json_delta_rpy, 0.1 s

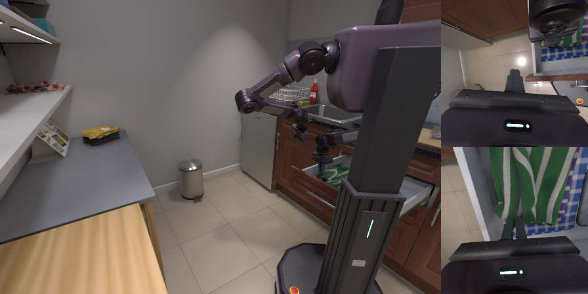R 407 -15 693, -2 -12 -99, -81 -57 8, 6. L 410 137 874, 44 -17 -88, -85 -40 -35, 0. Base. Camera -819 448 1356, 91 13 -39, 13 -99 -2

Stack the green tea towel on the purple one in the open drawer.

{"right": {"position": {"x": 1.6, "y": 0.3, "z": 1.1}, "rotation": {"roll": 0.3, "pitch": -0.5, "yaw": 0.0}, "grip": 0.16}}
